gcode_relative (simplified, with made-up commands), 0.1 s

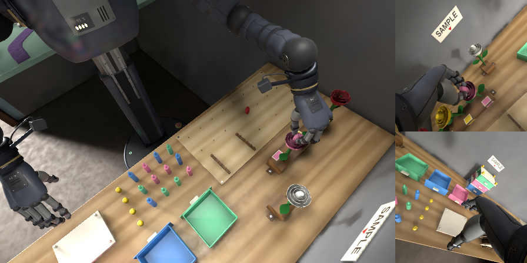R 430 -310 214, 0 0 -100, 100 0 0, 96, tips 15 -12 123, 21 106 124, 4 106 125, -13 107 122, -28 104 102. L 647 320 207, 0 0 -100, -99 11 0, 9, tips 15 -35 125, 24 -60 125, 6 -59 126, -10 -43 56, -22 -42 51. Base. Camera 772 -32 742, -48 21 -85, 54 84 -10

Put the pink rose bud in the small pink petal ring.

T2 G91 G1 X0.0 Y0.0 Z0.0 A0.0 B0.0 C0.0 S0.0
